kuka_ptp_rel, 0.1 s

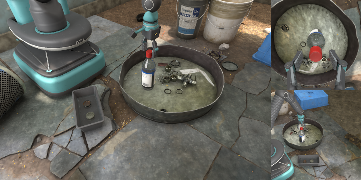R joints -23 40 108 2 31 128, 555 221 259, 1 0 -100, -96 29 -1, 70. Torso joints 39. Camera 978 -362 725, -47 52 -72, 76 65 -2

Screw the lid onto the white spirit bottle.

PTP_REL {A1 0.02, A2 -0.97, A3 0.02, A4 -0.05, A5 0.95, A6 0.04}
